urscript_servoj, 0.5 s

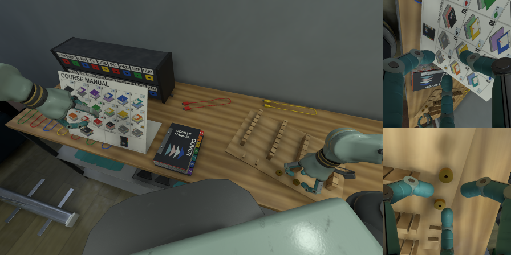R joints 64 99 -103 128 86 -67 -60, 217 -465 57, -1 2 -100, -40 92 2, 40, tips 0 -28 133, 24 14 132, -24 14 132. L joints 83 58 -80 105 -115 80 35, 546 253 235, 30 -33 -89, 94 25 23, 40, tips 0 28 147, 24 -14 146, -24 -14 146. Torso joints 423. Base. Head -13 52. Camera 97 -18 651, 60 -14 -79, -23 -97 0
servoj([1.1197, 1.7197, -1.8045, 2.2383, 1.5049, -1.1713, -1.0475]) # right
rq_move(183) # right
set_thumb([0.000, -0.028, 0.133]) # right
set_index([0.024, 0.014, 0.132]) # right
set_middle([-0.024, 0.014, 0.132]) # right
servoj([1.4431, 1.0163, -1.3939, 1.8276, -2.0040, 1.3977, 0.6172]) # left
rq_move(183) # left
set_thumb([0.000, 0.028, 0.147]) # left
set_index([0.024, -0.014, 0.146]) # left
set_middle([-0.024, -0.014, 0.146]) # left
set_torso([0.423])
set_base([0.000, 0.000, 0.0000])
set_head([-0.2281, 0.9085])

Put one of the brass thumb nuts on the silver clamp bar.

servoj([1.1232, 1.7455, -1.8232, 2.2385, 1.4732, -1.1577, -1.1233]) # right
set_index([0.025, 0.014, 0.133]) # right
set_middle([-0.025, 0.014, 0.133]) # right
servoj([1.4485, 1.0161, -1.3930, 1.8276, -2.0022, 1.4036, 0.6156]) # left
rq_move(182) # left
set_index([0.024, -0.014, 0.147]) # left
set_middle([-0.024, -0.014, 0.147]) # left
set_torso([0.420])
set_base([0.000, 0.000, 0.0002])
